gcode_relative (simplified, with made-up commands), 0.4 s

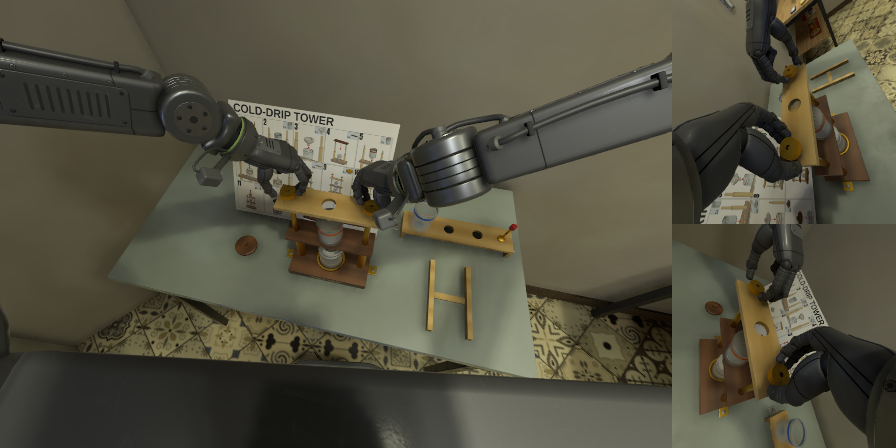R 402 -43 285, 0 -1 -100, 81 58 -1, 30, tips 12 18 104, 20 61 105, 4 60 105, -8 34 48, -18 34 43. L 431 111 283, 0 2 -100, -29 96 2, 34, tips 12 -17 105, 19 -63 105, 5 -63 105, -8 -34 51, -18 -34 46. Base. Head 3 59. Camera 122 4 681, 52 3 -85, 5 -100 0

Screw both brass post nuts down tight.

T1 G91 G1 X-0.3 Y-1.5 Z-0.5 A0.0 B0.1 C24.2 S32.1
T1 M100 (middle) 1.0 1.2 0.1
T1 M100 (ring) 0.0 0.0 1.5
T1 M100 (little) 0.4 -0.4 3.7
T2 G91 G1 X-0.5 Y-0.8 Z-0.2 A-0.1 B-0.1 C24.1 S33.1
T2 M100 (index) 0.6 1.1 0.0
T2 M100 (ring) 0.1 -0.8 1.6
T2 M100 (little) 0.5 0.7 1.4
